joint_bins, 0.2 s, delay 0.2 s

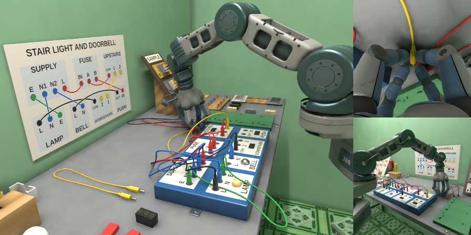R joints 19 35 57 66 27 61 47, 414 -486 24, -24 -4 -97, -54 -83 17, 21, tips 0 -20 157, 20 0 157, 0 20 157, -20 0 157. Torso joints 572. Base. Camera 651 449 396, -16 -93 -33, -98 18 -5

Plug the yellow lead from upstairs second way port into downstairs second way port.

128 128 128 128 128 128 128 20 128 132 128 124 128 128 128 124 128 132 128 128 128 128 128 128
